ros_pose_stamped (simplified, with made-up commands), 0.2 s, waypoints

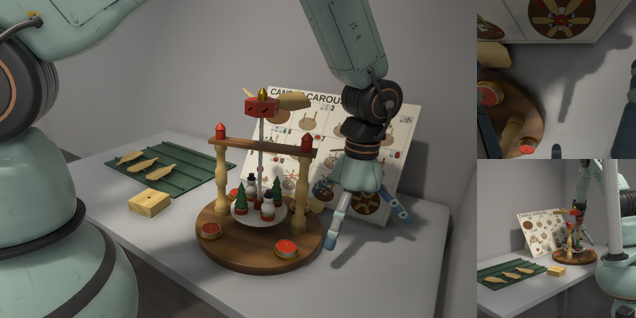R 399 -311 38, 0 -1 -100, -54 -84 1, 142, tips 0 -109 127, 95 55 129, -95 55 129. Base. Camera -150 -400 399, 77 50 -40, 55 -84 1
pose: {position: {x: 0.3990, y: -0.3110, z: 0.0379}, orientation: {x: 0.959, y: -0.284, z: 0.000, w: 0.003}}
gripper: {position: 0.1421}
thumb: {thumb_x: 0.0000, thumb_y: -0.1090, thumb_z: 0.1270}
index: {index_x: 0.0954, index_y: 0.0554, index_z: 0.1291}
middle: {middle_x: -0.0955, middle_y: 0.0551, middle_z: 0.1289}
base: {forward: 0.0000, left: 0.0000, turn_left: 0.000}

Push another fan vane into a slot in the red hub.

pose: {position: {x: 0.3996, y: -0.3118, z: 0.0209}, orientation: {x: 0.959, y: -0.284, z: 0.000, w: 0.003}}
thumb: {thumb_x: 0.0000, thumb_y: -0.1089, thumb_z: 0.1270}
index: {index_x: 0.0957, index_y: 0.0556, index_z: 0.1288}
middle: {middle_x: -0.0956, middle_y: 0.0556, middle_z: 0.1287}
base: {forward: 0.0001, left: 0.0000, turn_left: 0.000}
